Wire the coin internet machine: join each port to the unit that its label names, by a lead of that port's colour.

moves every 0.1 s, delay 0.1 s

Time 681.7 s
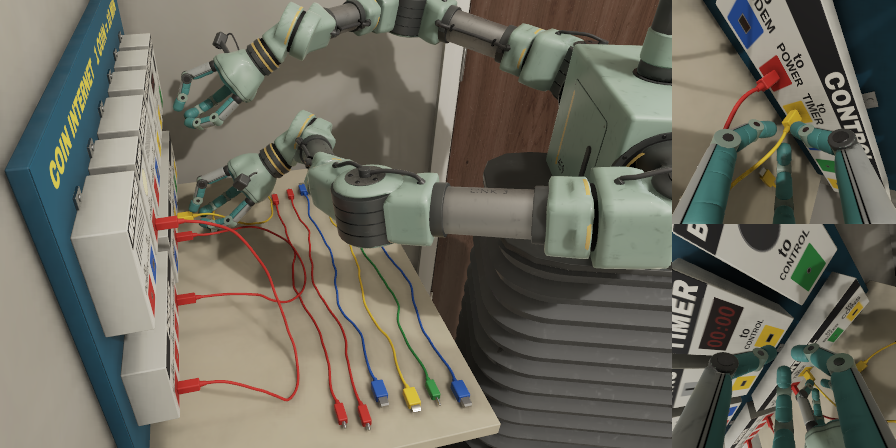C535 R432595473418553480551585513019t500482646i515509647m485508647e534565531 L436635453418553480449415487019t500516647i515491647m484491646e510595399

R501501498497500513500t500505500i495498500m504498500 L502501499497500512500t500495500i495503500m505503500
R501499498497500513500t500505500i495498500m504497500 L502500499497500513500t500495500
R501498498497500513500t500505500i495498500m504497500 L501498499497500513500t500495500i495503500m504503500
R501497499497500513500t500505500i495497500m505497500 L500497498497500513500t500494500i495503500m505503500
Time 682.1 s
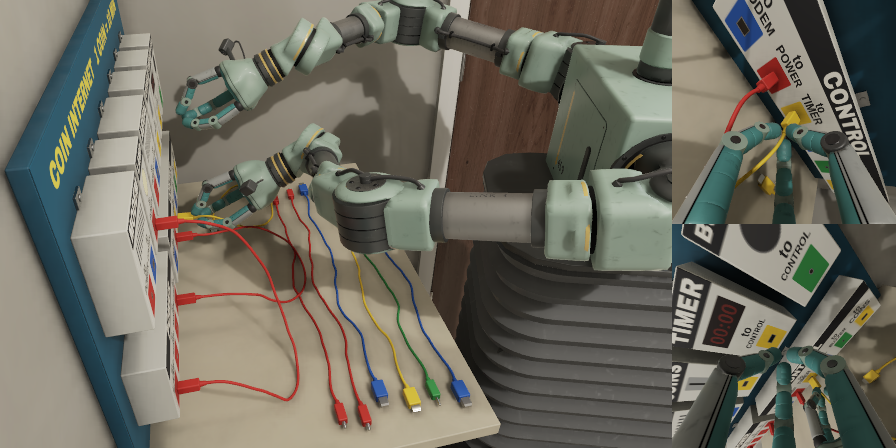C535 R432596473412542478541591510007t500489647i510506647m490506647e535571534 L436635453412542478459409490007t500510647i510494647m489494647e510598400

R500496499t500505500i495497500m505498500 Lt500500499i495503500m505503500e503503504
Rt500502499i497498498m503499498 L500497498t500501499i499501499m506503499
Rt500505497i494496496m506497496 Lm507504499
Ri493496496m507496496 Li497502498m504502498
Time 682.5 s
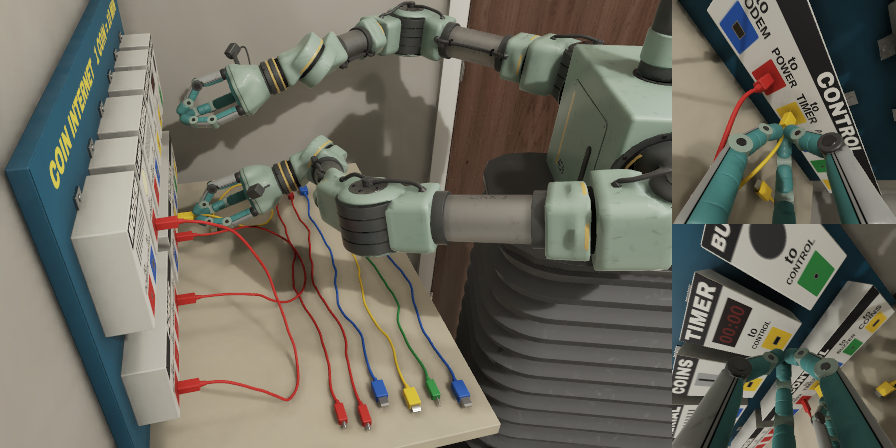C535 R431595473408532477531595507000t500492647i507504648m493504648e536577536 L436635453408532477469405493002t500509647i508495648m491495648e511600401

Rt500505498i494496497 L500498497500500501500t500494497i488506494m509505494
hold
Rm506497497
hold
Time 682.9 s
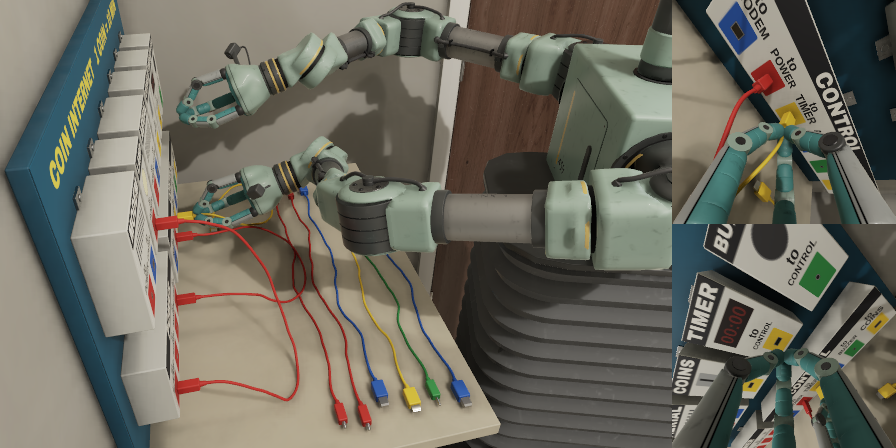C535 R431595473408531477530595507000t500493647i506504647m493504647e536577536 L436635453408531477470405493000t500508646i508497647m493497647e511600401

L499498497
L498498496
L495497494
L493497492
L490497491
R501499498 L488497490
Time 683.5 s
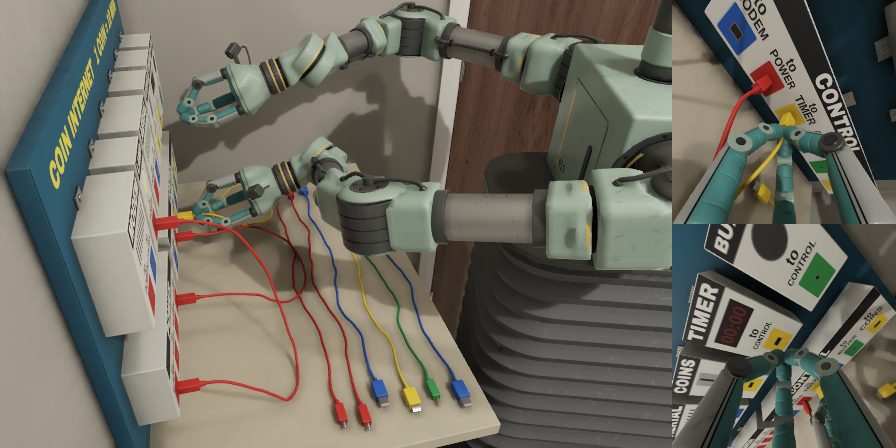C535 R432594473408531477530595507000t500493647i506504647m493504647e536577536 L436634453408531478470405493000t500507646i508496647m493497647e511600400

L487497491
L486497489
L485496489
Rt500504498i494497497 L484497488t500495498i488507494m511506494
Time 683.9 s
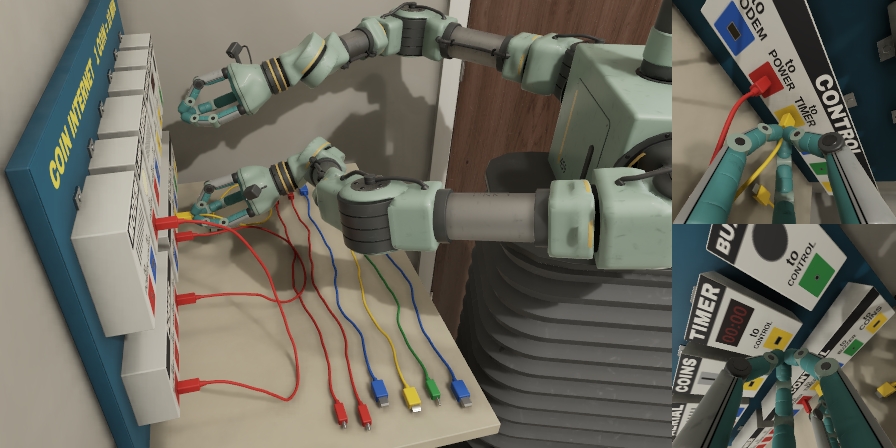C535 R432594473408531477530595507000t500493647i506504647m493504647e536577536 L435635453408531478469405493000t500506645i508495647m492496647e511599400

L484497488i487508493m512507493
hold
Lt500498499i490507496m509506496
hold
hold
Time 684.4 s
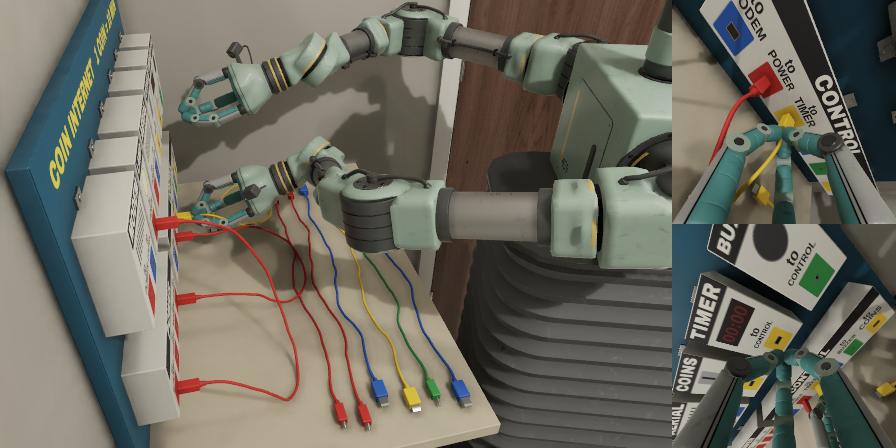C535 R432594473408531477530595507000t500493647i506504647m493504647e535577535 L435634453408532479469405493000t500505645i507494647m492495647e511599400

L493498493
L500498498
Rm505497497 L502498499t500501500i495504497m505503497
Lt500508501i503499499m498499499
Lt500512501i508496499m492495499
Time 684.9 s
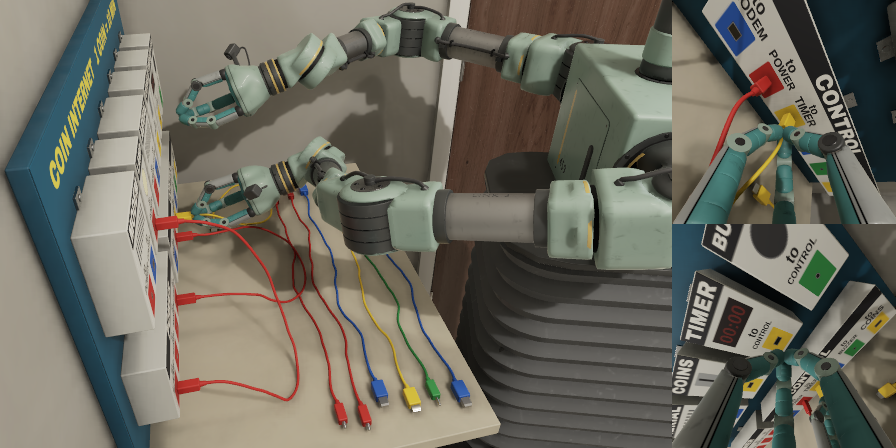C535 R431595472408531477530595507000t500493647i506504647m493504647e535577535 L435635453408531478470405493001t500507645i508495647m492496647e511600400

R503497499500500501500 Lt500511501i509495500m492495500
Li508496501m492495501
Li504498501m497498501
Lm499499500
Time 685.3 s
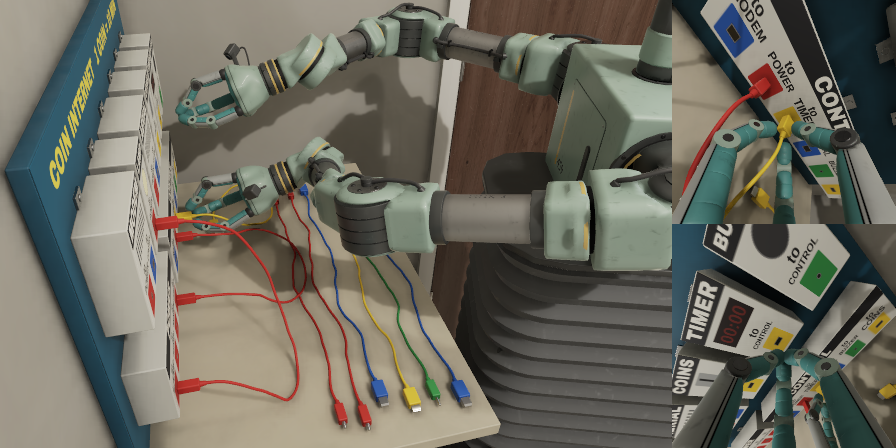C535 R431595472408531477530595507000t500493647i506504647m493504647e535577536 L435634452408531477470405493022t500519646i516490647m483491647e511600400

hold
L502499499
Ri495497497 L503499499
L506498500
L509497501
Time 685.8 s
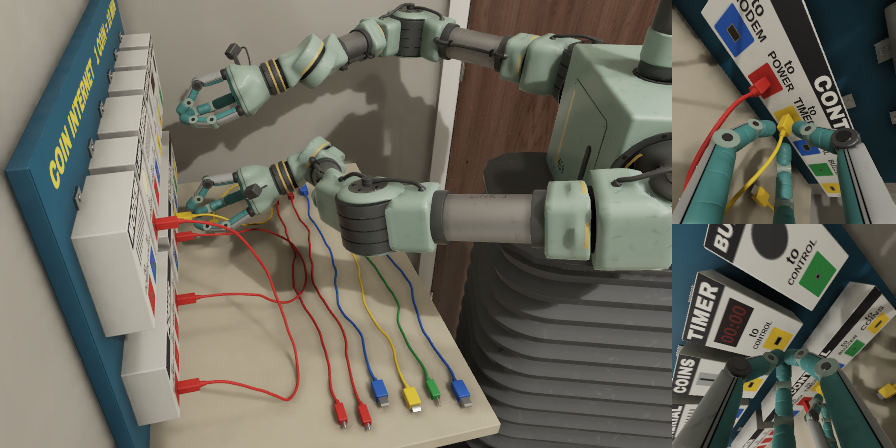C535 R431595472408531477530595507000t500493647i506504647m493504647e536577536 L435634453408531477470405493023t500519646i517490647m483490647e511600401

L512496501
L515495502t500503500i502499500m498499500
L524493504e500500501
L535490507t500503500i503499500m497498500e501504501
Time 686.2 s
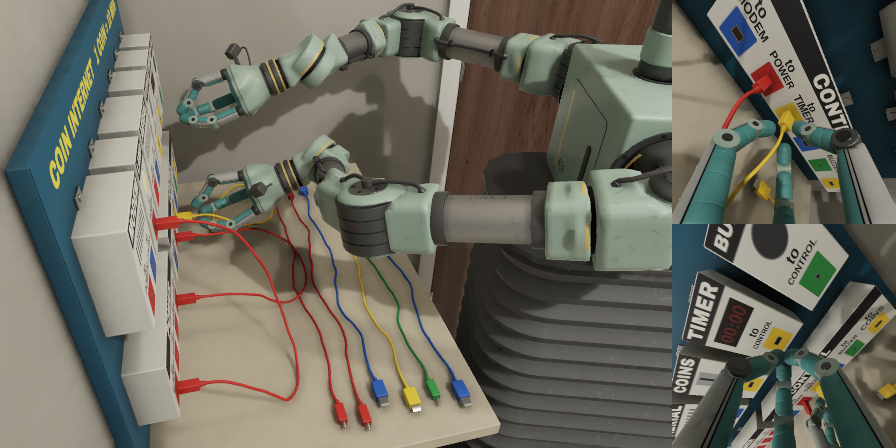C535 R431595472408531477530595507000t500493647i506504647m493504647e536577536 L438634453408531477470405493024t500520646i517490647m483490647e511600400

R501498499 L549484510501501500500i502499500m498499500e502509499
L559480512503503500500e503516496
L562478510507509499500e500516487
L559477505511514499500e496513474
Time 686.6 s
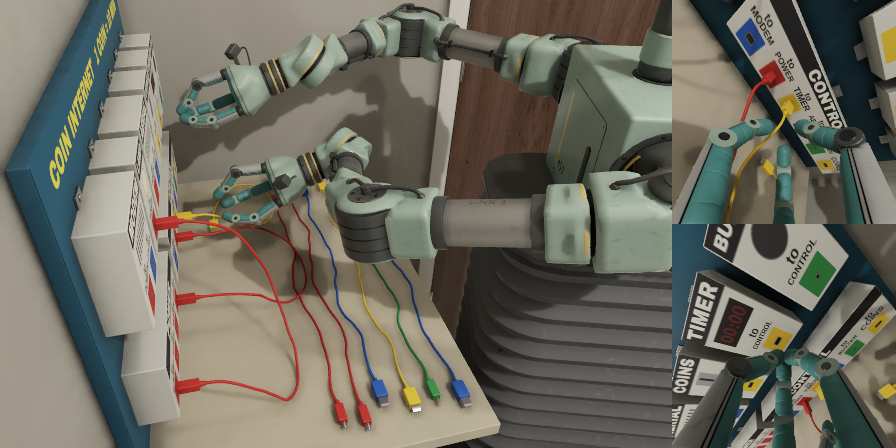C535 R431595472408531477530595507000t500493647i506504647m493504647e536577536 L450631456407531479470405492029t500523646i520489647m480489647e511602399

L552479498514519499500e492507462
L546481492515521499500e490501455
L540484488516522499500
Rt500503498 L536486485516522499500
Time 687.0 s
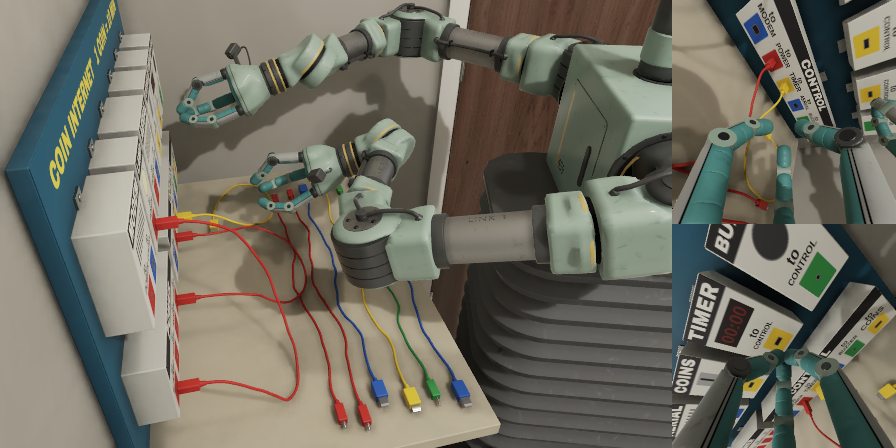C535 R431595472408531477530595507000t500493647i506504647m493504647e536577536 L466625458406534498467407486030t500523646i520489647m480489647e510606390

L532487483516522498500
L529489482516522498500
Rt500504498 L525490481516521498500
L521491481515520498500
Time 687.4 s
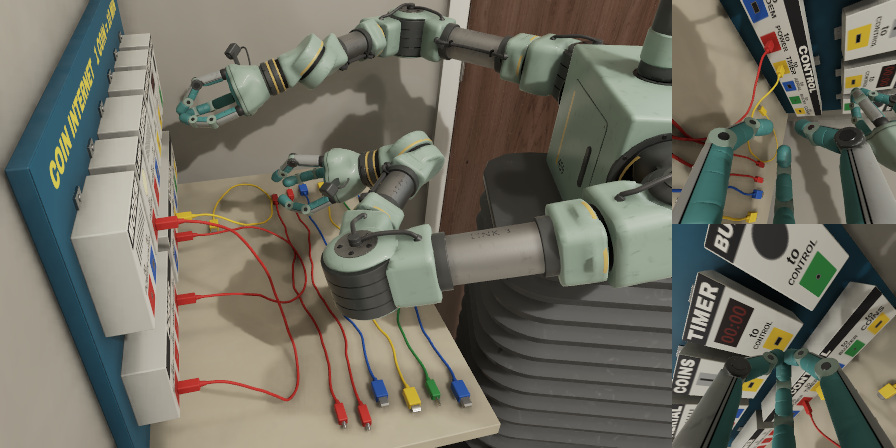C535 R431595472408531477530595507000t500492647i506504647m493504647e536577536 L476621455409533525462410479030t500523646i520489647m480489647e507603374

L516493482513519499500
L511494483512517499500
L507496485510514499500
L505498488508511499500
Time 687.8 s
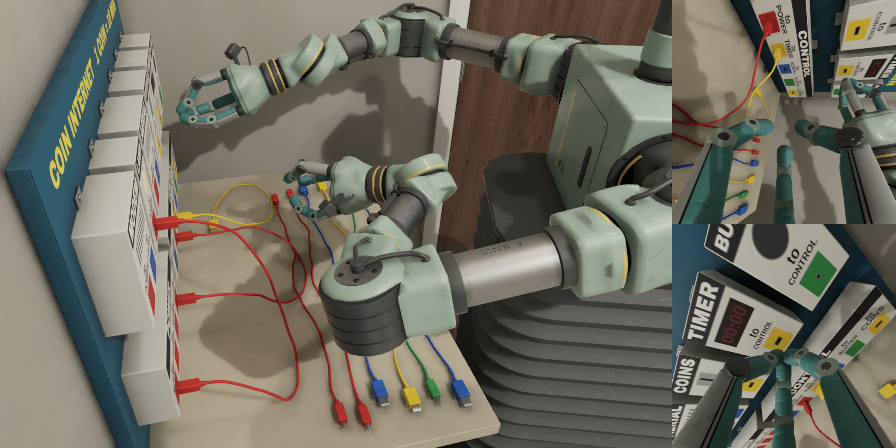C535 R431595472408531477530595507000t500492647i506504647m493504647e536577536 L481619450416529547456414474030t500523646i520489647m480489647e507599357

L504498492
hold
L502498498501502500500
hold
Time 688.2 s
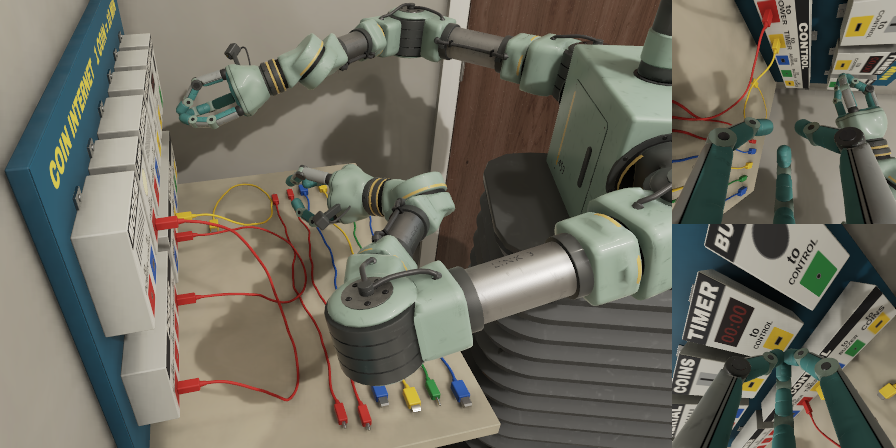C535 R431595472408531477530595507000t500492647i506504647m493504647e536577536 L482619448422526556453416473030t500523646i520489647m480489647e509598348

hold
hold
R515498501501501495500
R530497502502502490500t500502499i497499498m503499498
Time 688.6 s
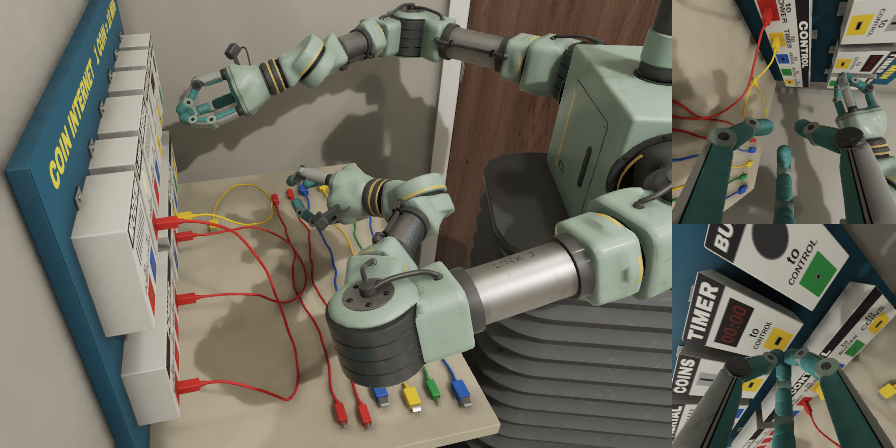C535 R431595472408531477530595507000t500492647i506504647m493504647e536577536 L482619447422526557452416473030t500523646i520489647m480489647e509598347

R546495503503505485500t500496499i503502499m498502499
R557494504503508481500t500495500i504503500m496502500
R562495508503511478500t500491500i508505500m492505500
R562497516503513477500t500495500i505503500m495503500
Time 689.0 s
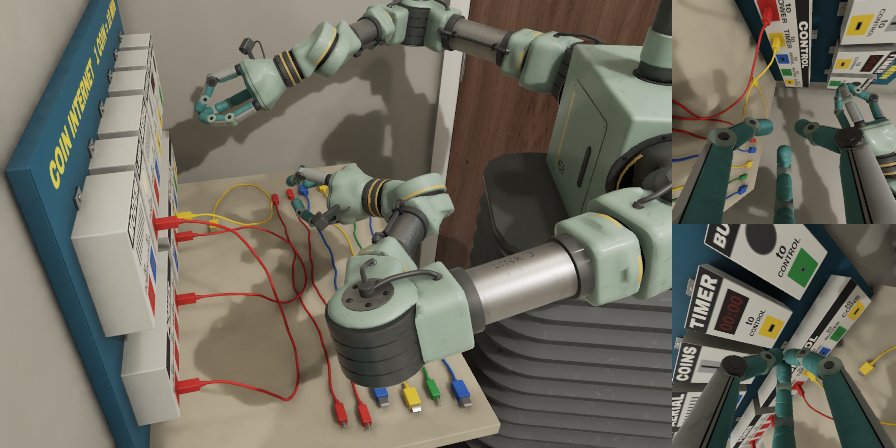C535 R441594473411542481541591508004t500489646i508505646m492505646e539571539 L482619447422526557452416473030t500523646i520489647m480489647e509598347

R557499524503514478500t500493500i507504500m493504500
R551500530502513479500t500496500
R542501533501512481500t500490500i510505500m490505500
R534501532501510484500 L501499500
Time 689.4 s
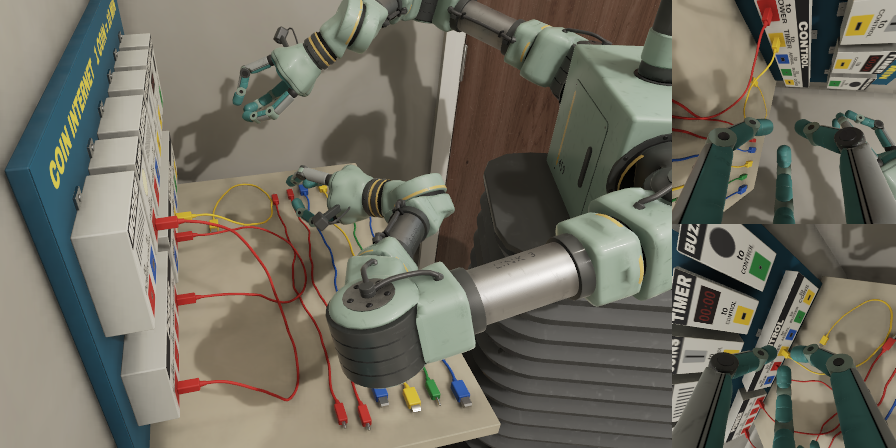C535 R459594479421561494561579503021t500481646i515510647m484509646e544560542 L482619447422526557452416473030t500523646i520489647m480489647e509598347

R523501524500507488500
R514500514
hold
hold
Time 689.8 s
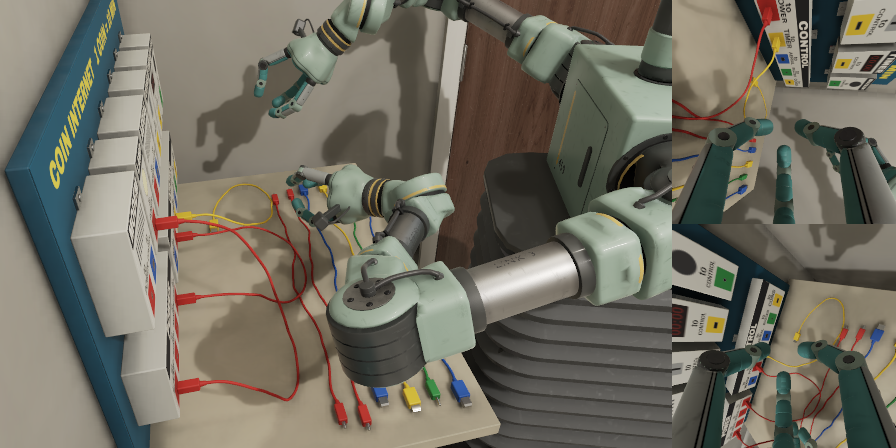C535 R467595488430571500571570498037t500474646i523513646m477513646e549555545 L482619448422526557452416473030t500523646i520489647m480489647e509598347

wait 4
R501498499
hold
hold
B500500504
B499500516
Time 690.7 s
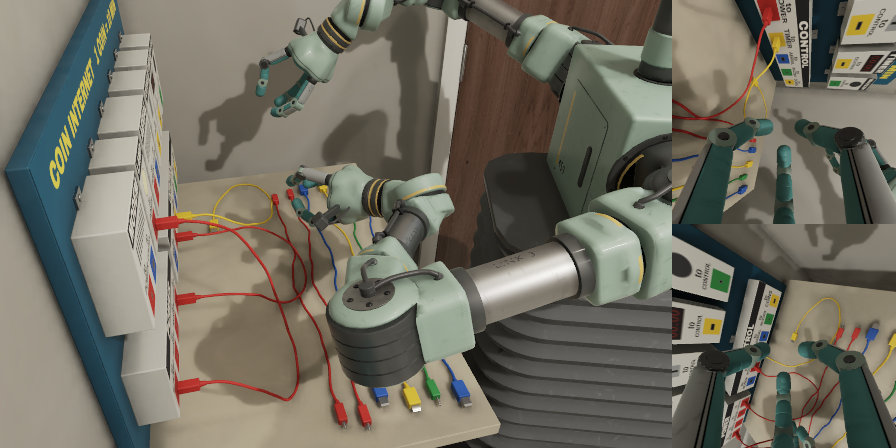C535 R468595489431572501572569497038t500474646i523514646m476513646e550555545 L482619448422526557452416473030t500523646i520489647m480489647e509598347

B499500534
B498500552
B498500564
B498500571
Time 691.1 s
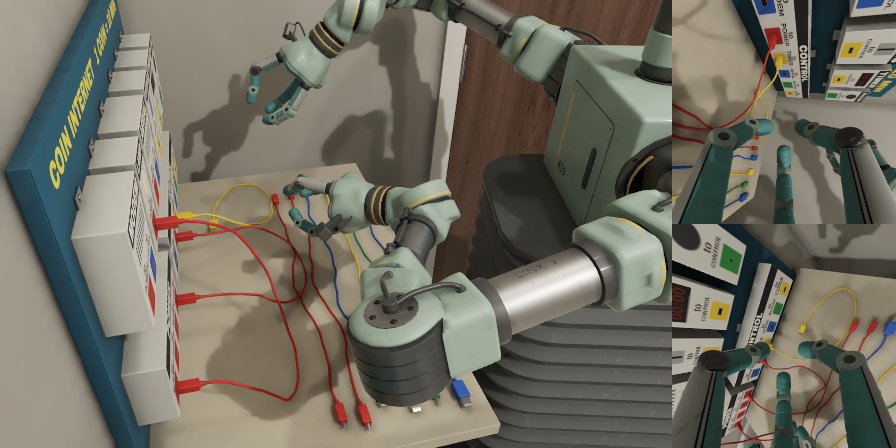C535 R464595477431572495572569503038t500474646i523514646m476513646e540555540 L481619437418526550455416469030t500523646i520489647m480489647e516598339

B498500571
B498501567
B498501556
B499500541
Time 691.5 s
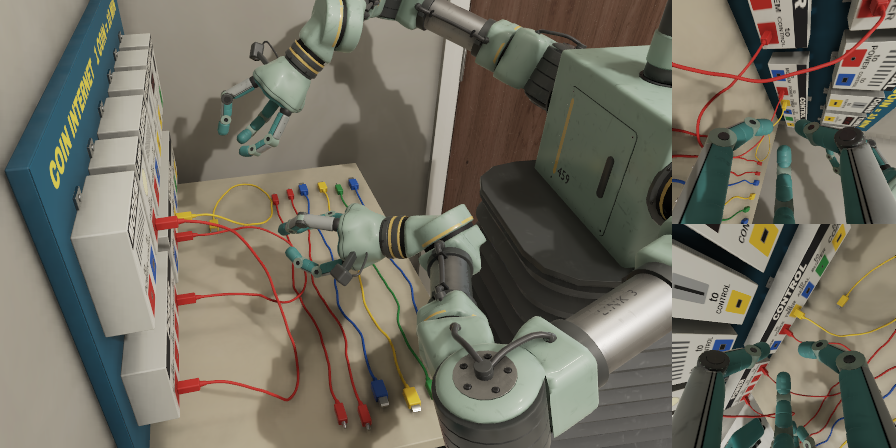C535 R457595447433572482570569517038t500474646i523514646m476513646e520555524 L482619411410526534461416461030t500523646i520489647m480489647e535598322

B499500522
hold
hold
hold
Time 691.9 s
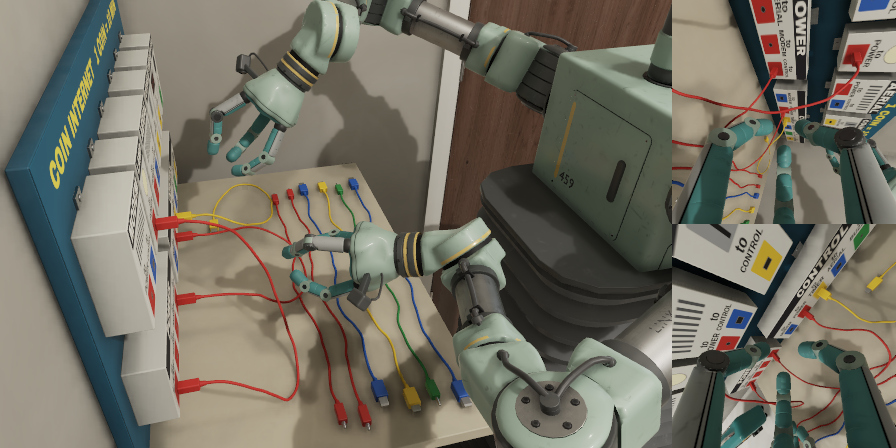C535 R456595434435572477569569522038t500474646i523514646m476513646e513555516 L484619401407526526465416458030t500523646i520489647m480489647e544598316

hold
hold
R502499501
R502501513501501497500
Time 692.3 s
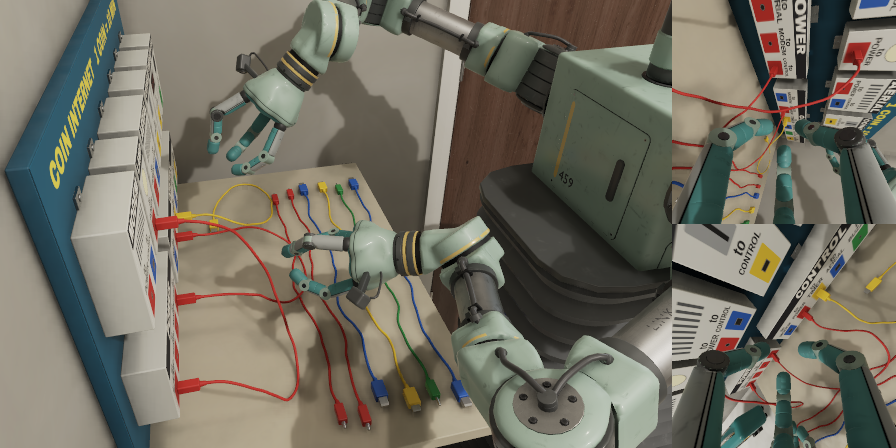C535 R456595435435572477569569522038t500474646i523514646m476513646e513555516 L484619401407526526465416458030t500523646i520489647m480489647e544598316

R502504527502503493500
R502508545503504489500
R503512557504506486500
R503515566505506483500
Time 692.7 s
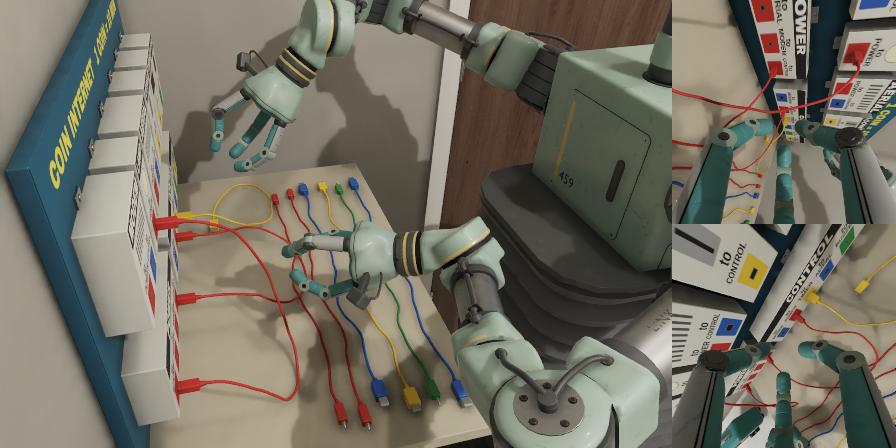C535 R456597441438576479573565522038t500474646i523514646m476513646e515555520 L484619401407526526464416458030t500523646i520489647m480489647e544598316

R503518569505506482500
R502524569505506480500
R500531565505505479500
R494542557505505479500
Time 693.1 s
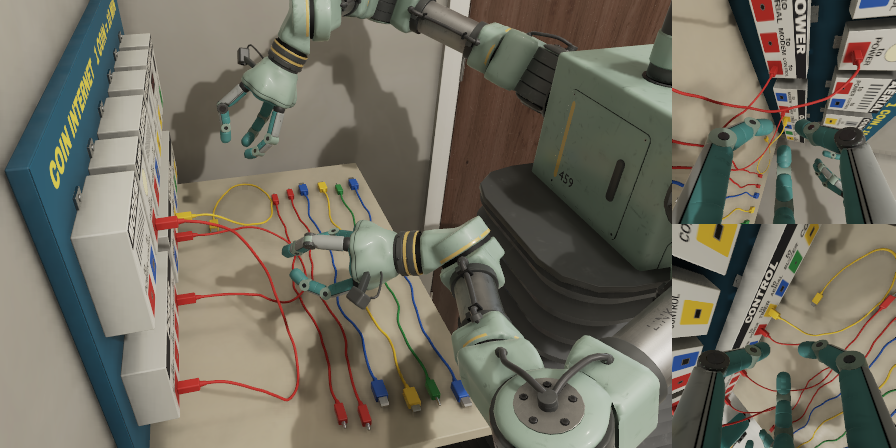C535 R457602461451586486584550520038t500474646i523514646m476513646e521558530 L484619401407526526464416458030t500523646i520489647m480489647e544598316

R487551545505503481500
R478557530504502485500
R471560517503500489500e478524479
R466558505502499493500
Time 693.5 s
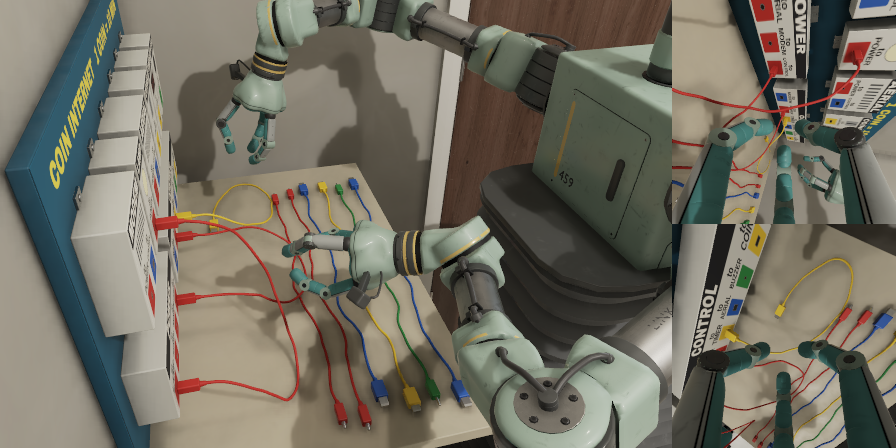C535 R454617477470595492593531518038t500473646i523514646m476513646e521564532 L484619401407526526464416458030t500523646i520489647m480489647e544598316

R465554497
R466547492501499499500
R470540490
R475533490
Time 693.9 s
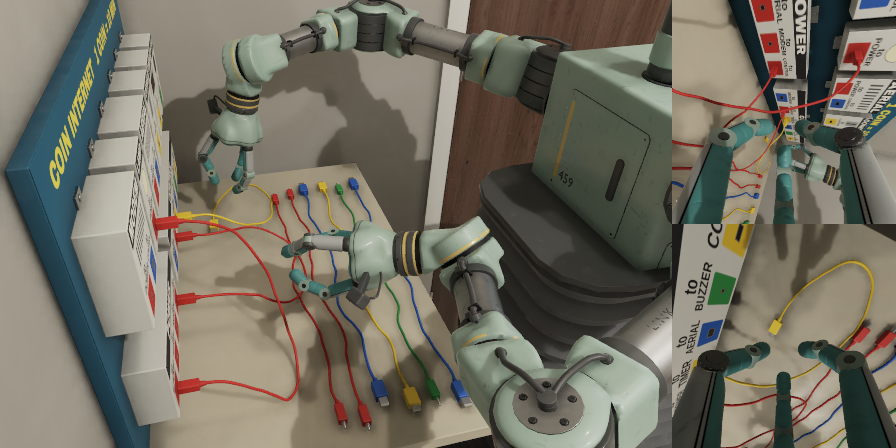C535 R444634478476597494595524519038t500473646i523514646m476513646e514571524 L483619401407526526464416458030t500523646i520489647m480489647e544598316

R481526492
R488517494
R494508497
hold
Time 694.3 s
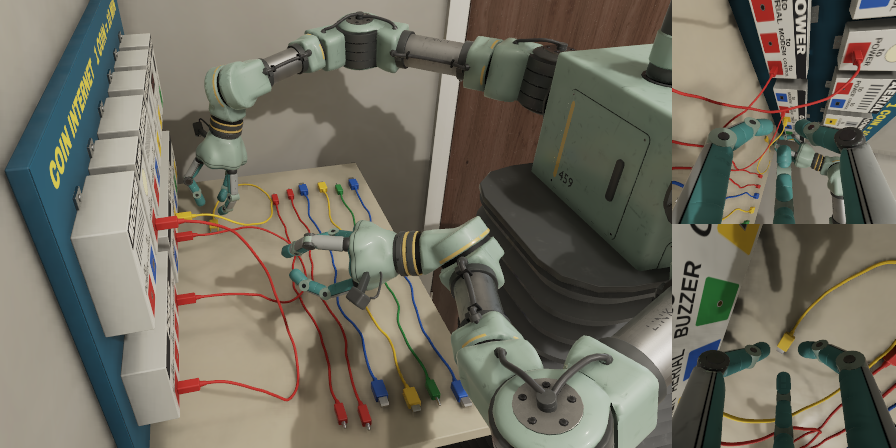C535 R437643475476597494595524520038t500473646i523514646m476513646e510577517 L484619401407526526464416458030t500523646i520489647m480489647e544598316

hold
hold
R501510500500499500500
R501521500
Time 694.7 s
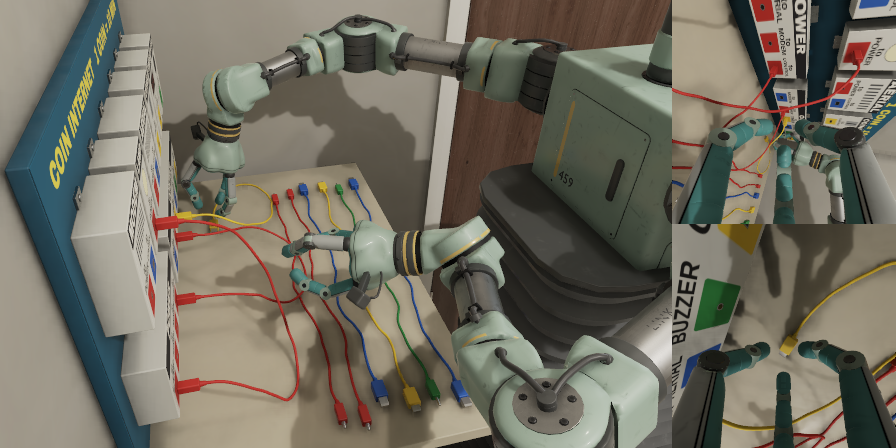C535 R436644475476597494595525520038t500473646i523514646m476513646e509578517 L484619401407526526465416458030t500523646i520489647m480489647e544598316

R501529500
R501528500
R501519500
hold
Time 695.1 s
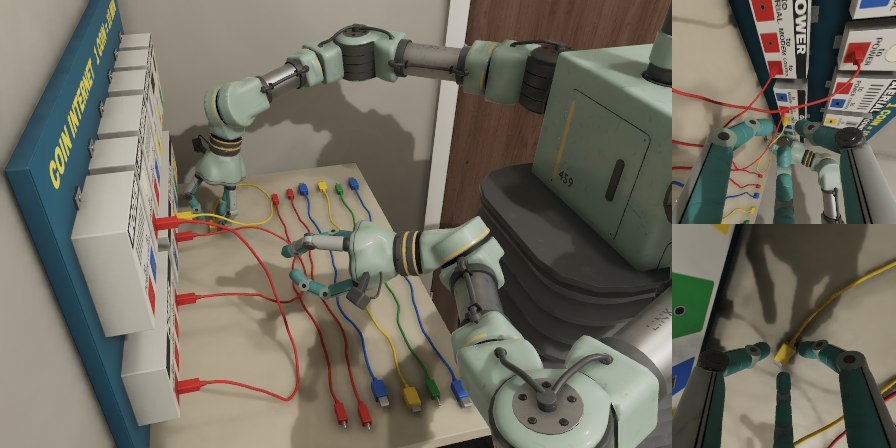C535 R436652475476597494595525520038t500473646i523514646m476513646e509582516 L484619401407526526464416458030t500523646i520489647m480489647e544598316

hold
Rt500503500i497498500m503499500
Rt500504500i496498500m504498500
Ri496498500
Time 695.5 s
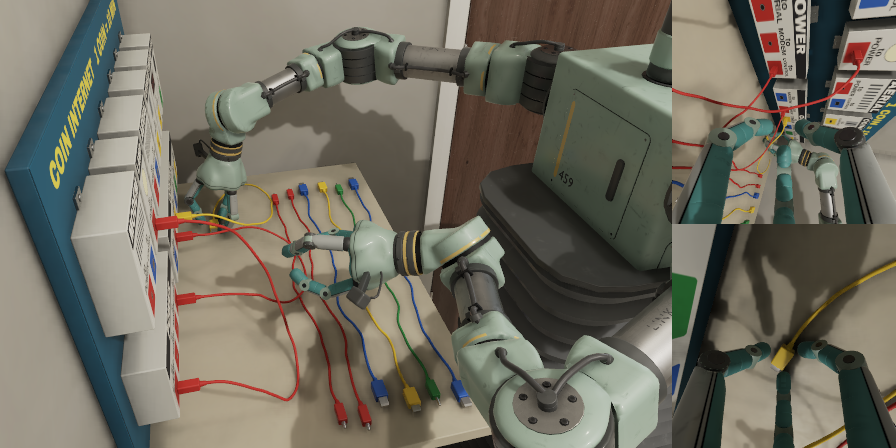C535 R436654475476597494595525521035t500475646i522513646m478513646e509583516 L484619401407526526465416458030t500523646i520489647m480489647e544598316

Rt500504500i496498500m504498500
Rt500504500i496498500m504498500
Rt500504500i496498500m504498500
Rt500504500i496498500m504498500
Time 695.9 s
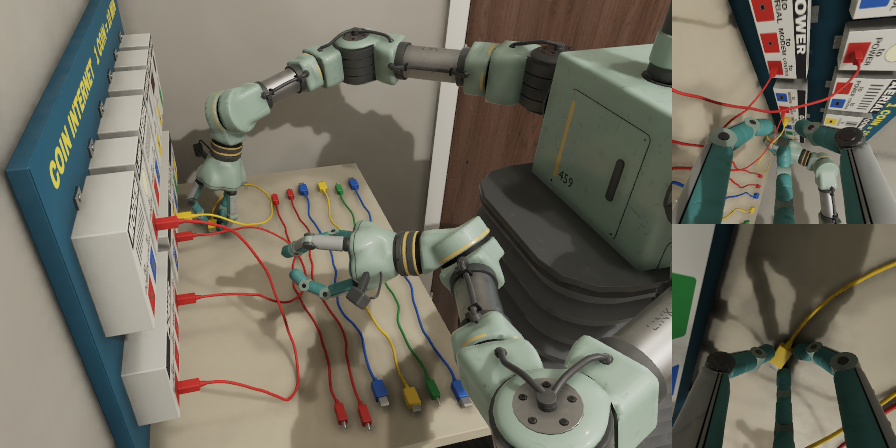C535 R436654475476597494595525521025t500480646i518510646m482510646e509583516 L484619401407526526464416458030t500523646i520489647m480489647e544598316

Rt500501500i499500500m501500500
Rt500503498i495497497m505497497
Rt500504497i493496496m507496496
Rt500506498
Ri494496498
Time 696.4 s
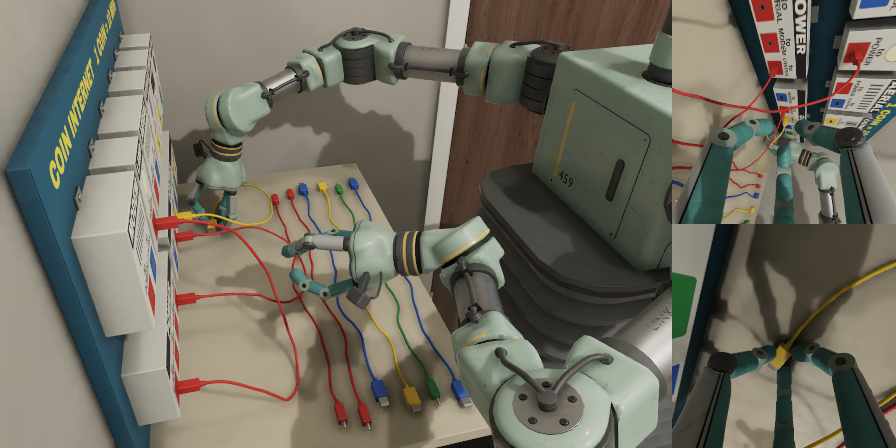C535 R436654475476597494595525521020t500482645i515509645m485509645e509583516 L484619401407526526464416458030t500523646i520489647m480489647e544598316

hold
Rm504497498
Rt500503499i495496498m504497499
R501500499t500504498i494496497m504497498
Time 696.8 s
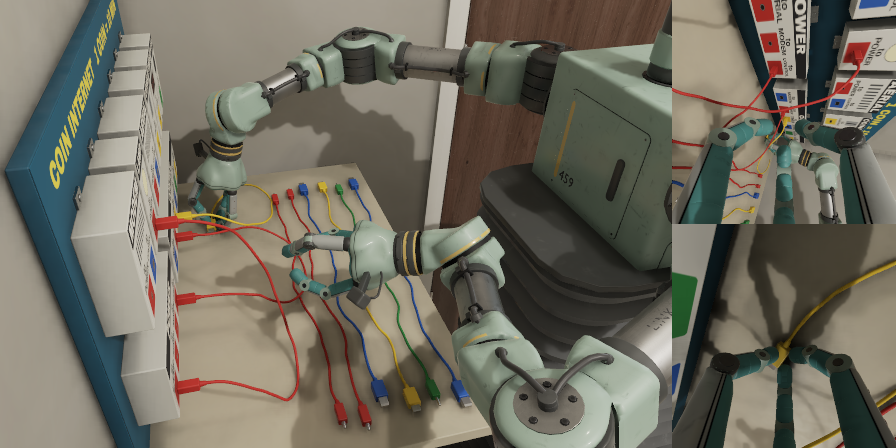C535 R436654475476597494595525521014t500485645i513508645m489508644e509583516 L484619401407526526465416458030t500523646i520489647m480489647e544598316

hold
hold
R501499503499506500500
R501498508497513499500
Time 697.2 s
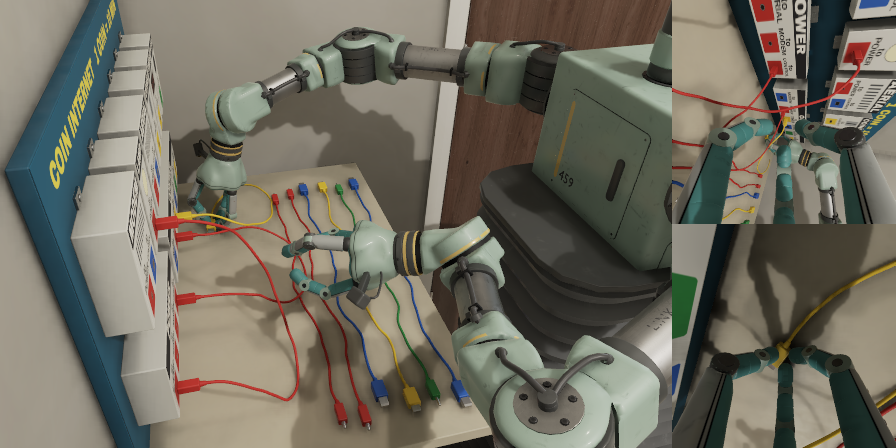C535 R436654475476597494595525521012t500485645i512508645m491507643e509583516 L484619401407526526465416458030t500523646i520489647m480489647e544598316

R500498512496520499500e499497500
R500498515494524498500e500496501
R500498516494525498500t500501500i499498499m498499501
R500498517494526498500i499498499m499499501
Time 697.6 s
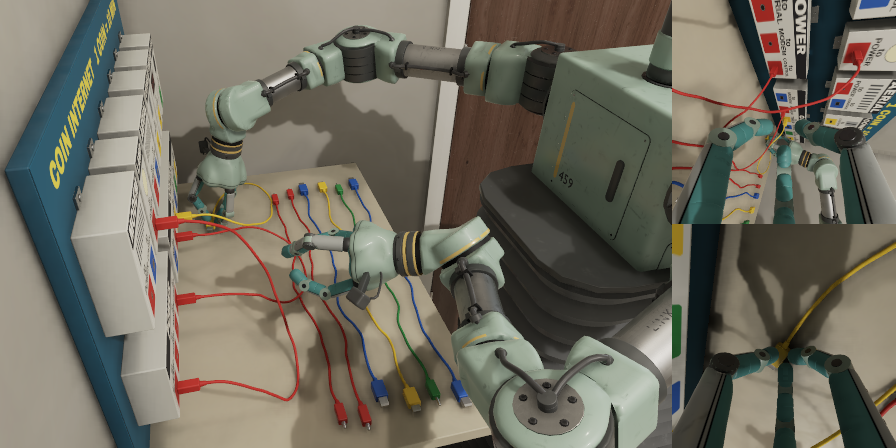C535 R435654478476597494597524505010t500485645i511507645m492507643e509582517 L484619401407526526464416458030t500523646i520489647m480489647e544598316

R500498516494526499500m498499501
R500498516494526499500t500502499
R500499515494525499500i499498499m500499500
R500499516494525498500t500503499i498498499m501498499
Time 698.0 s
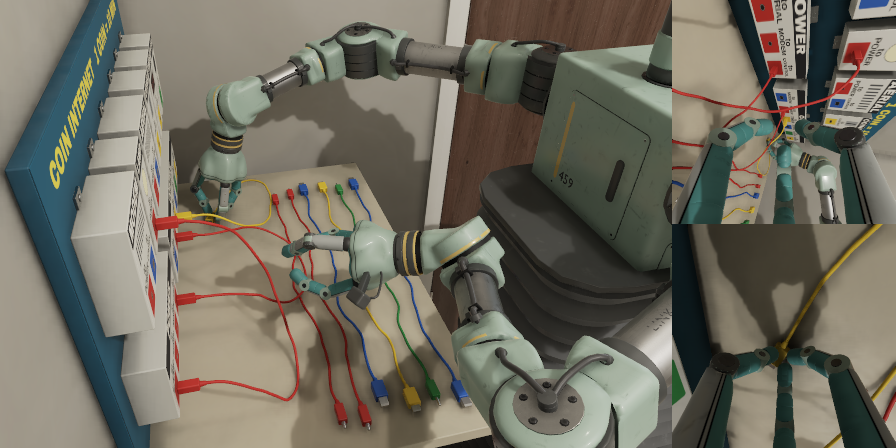C535 R435654483476597494595522477011t500484645i510507644m490507644e511581519 L484619401407526526465416458030t500523646i520489647m480489647e544598316

R500499516494525498500
R500499516494526498500t500504498i498498498m502498498
R500499516494526499500i497497498
R500499516494526499500
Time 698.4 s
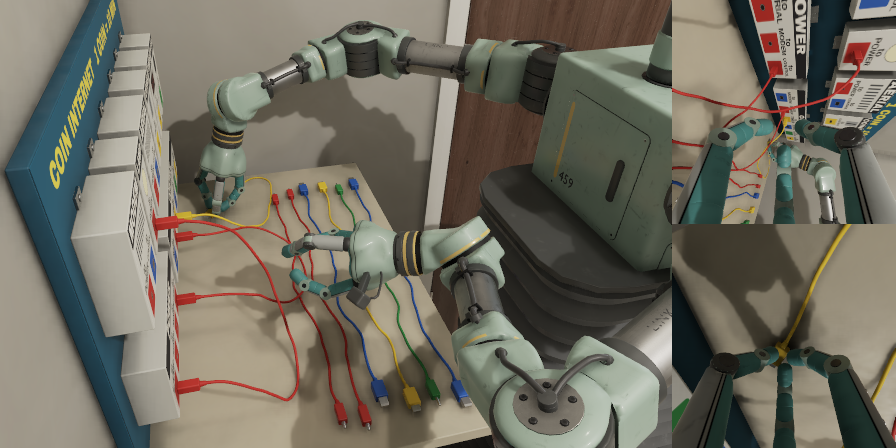C535 R434654487476597494586518452010t500484645i509507644m491507643e512581520 L484619401407526526465416458030t500523646i520489647m480489647e544598316

R500499516494525499500m501497499
R500499516494525498500i499497499
R500499516493526498500
R500499516493526498500e499498500
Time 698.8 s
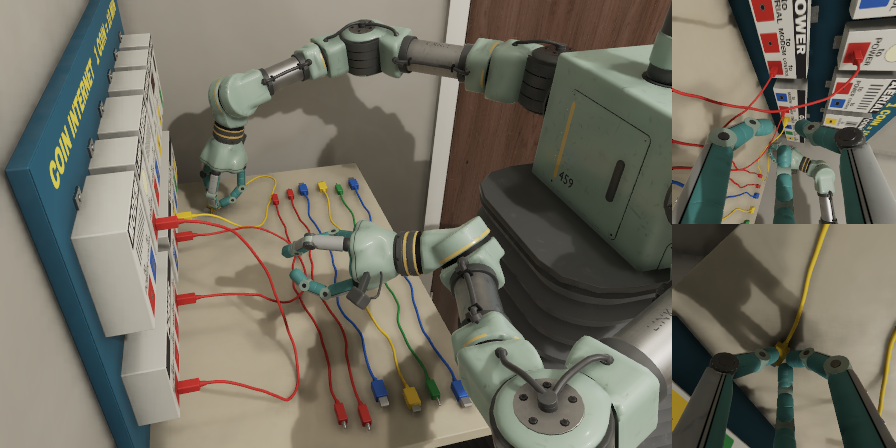C535 R434654492476597494571514431009t500485645i508507643m491507643e513581522 L484619401407526526465416458030t500523646i520489647m480489647e544598316

R500500516493526498500
R500500516494525498500
R500500517494525498500
R500500517494525498500
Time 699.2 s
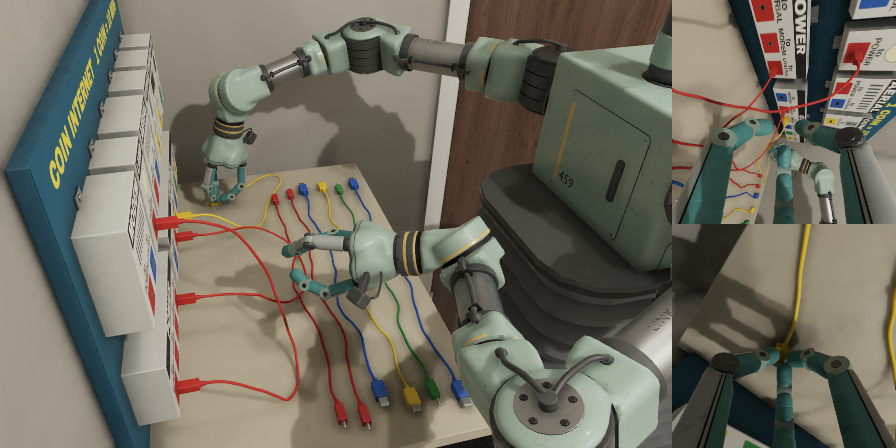C535 R433653497476597494550507414008t500486644i508508643m492505642e513580523 L484619401407526526465416458030t500523646i520489647m480489647e544598316

R500500517494526499500
R500500517494526499500
R500500517494526498500
R500500517494526498500
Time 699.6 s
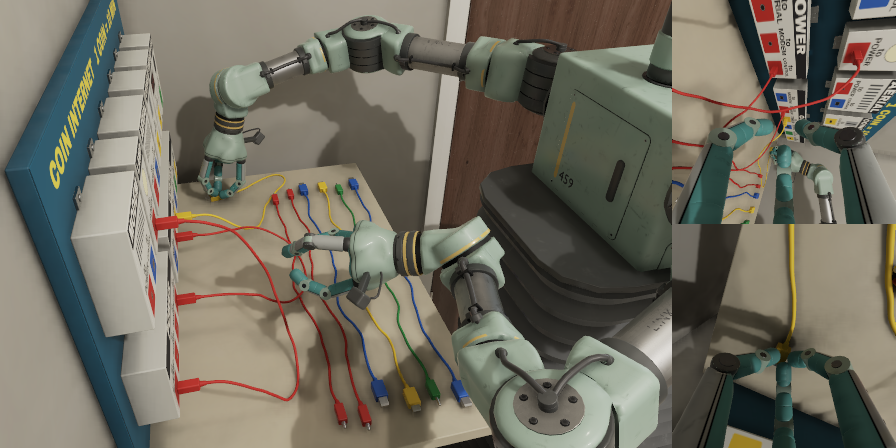C535 R433653502476597494526500403007t500486644i508509643m492504642e514580524 L484619401407526526465416458030t500523646i520489647m480489647e544598316

R498501517494525498500
R496501516495523498500
R489502513496517499500
R484502509i499496499
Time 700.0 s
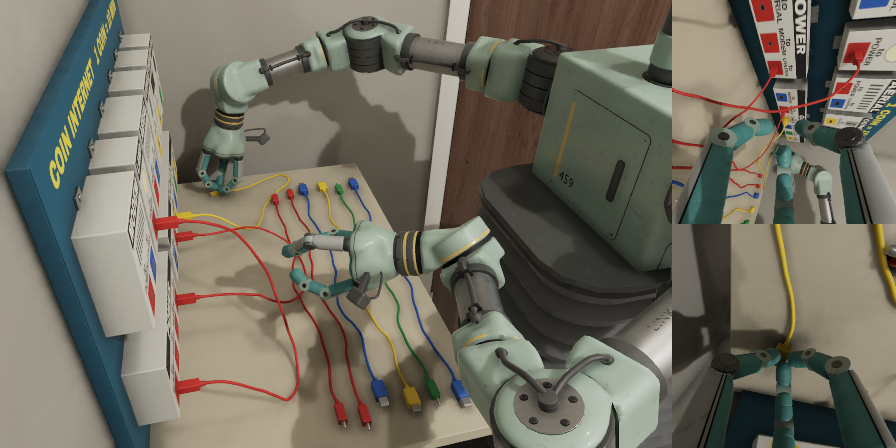C535 R432653507476597494500493400007t500487644i508509643m492504642e514580525 L484619401407526526465416458030t500523646i520489647m480489647e544598316

R486503504499505500500t500498501i502498500m497502502
Rt500491503i509502502m490506504
R496503499t500486503i513504502m486509504
Rt500486503i513504503m488507503
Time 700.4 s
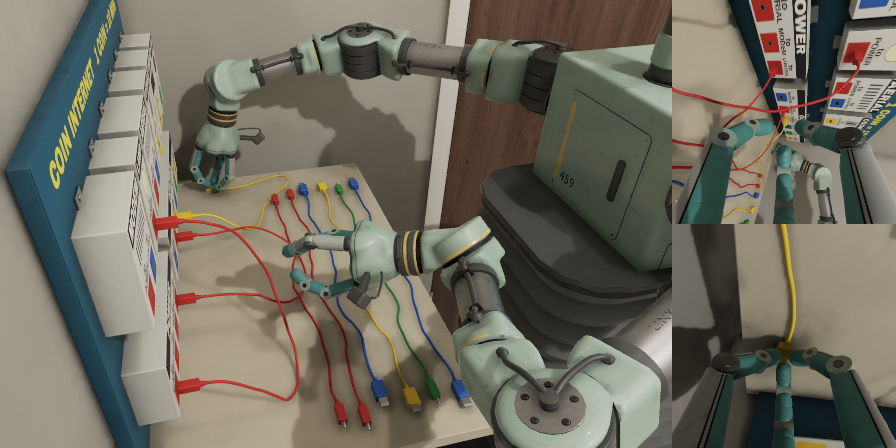C535 R428653509476597494490491401012t500486644i511510644m489506644e511582520 L484619401407526526465416458030t500523646i520489647m480489647e544598316

Ri510503502
R502497499
hold
R502496499i505502501
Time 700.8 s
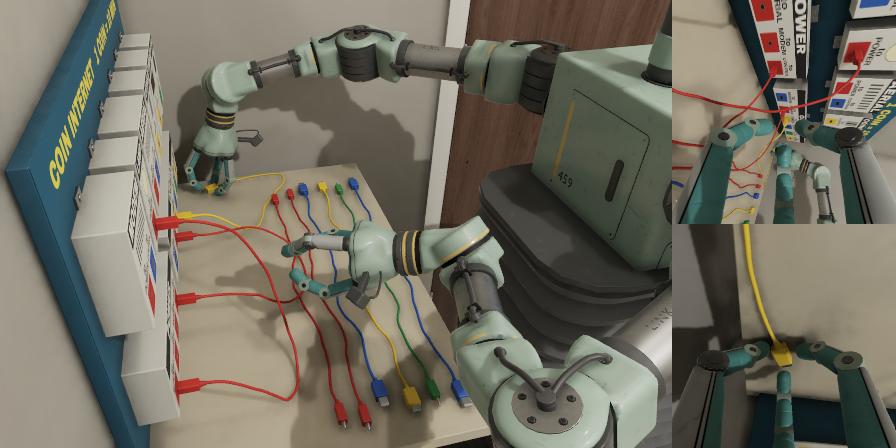C535 R427654509476597494490491401036t500472647i521513646m478513647e511583519 L484619401407526526465416458030t500523646i520489647m480489647e544598316

R502489499t500501500
R502480499i504501501
R502472499i501500501e499485497 Le500499500
R502468499i499499500
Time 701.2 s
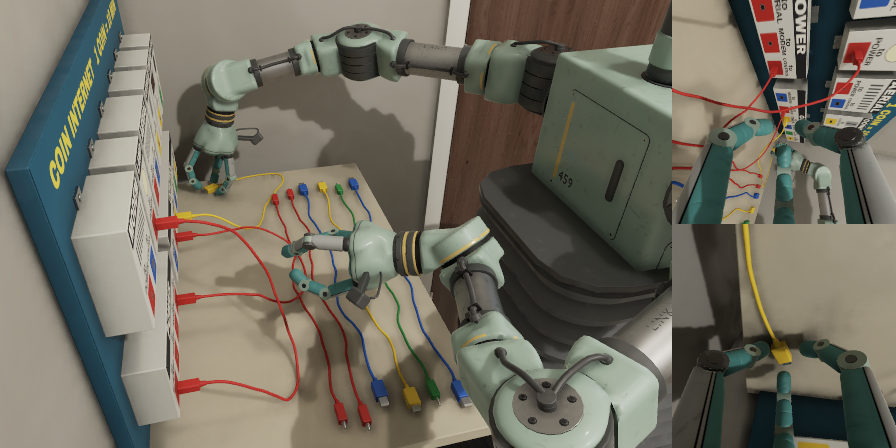C535 R427652509476597494490492401039t500473647i525514647m477513647e511582520 L483619401407526526464416458030t500523646i520489647m480489647e544598316

R502469499i498499500
R502474499
R502482499
hold
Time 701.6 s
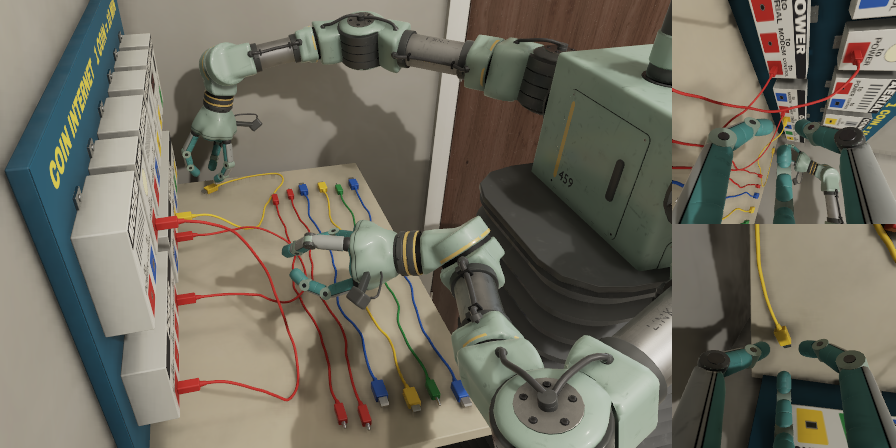C535 R427644509476597494490492401038t500473647i524514647m477513647e512577520 L484619401407526526465416458030t500523646i520489647m480489647e544598316

hold
hold
hold
hold
